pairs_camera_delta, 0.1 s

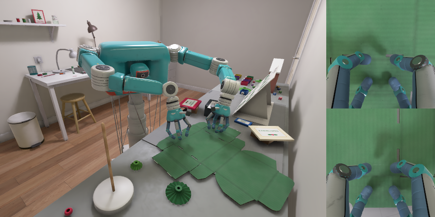R 77 123 738, 24 96 11, -96 22 16, 43, tips 0 -28 123, 28 0 123, 0 29 123, -29 0 123. L 259 100 803, -25 94 22, -97 -26 1, 43, tips 0 28 123, 28 0 123, 0 -28 123, -28 0 123. Base. Camera 464, 2 -90 -43

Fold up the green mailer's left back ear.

R: position x=+3 y=+2 z=+1 rotation rx=-0.4 ry=+0.2 rz=-0.4 grip=-1 thumb thumb_x=+0 thumb_y=-1 thumb_z=-1 index index_x=+0 index_y=+0 index_z=+0 middle middle_x=+0 middle_y=+0 middle_z=+0 ring ring_x=+0 ring_y=+0 ring_z=+0 | L: position x=+0 y=-1 z=+0 rotation rx=+0.0 ry=-0.1 rz=-0.1 grip=+1 index index_x=+0 index_y=+0 index_z=+1 middle middle_x=+0 middle_y=+0 middle_z=+1 ring ring_x=+0 ring_y=+0 ring_z=+1 | base forward=+0 left=+0 turn_left=+0.0
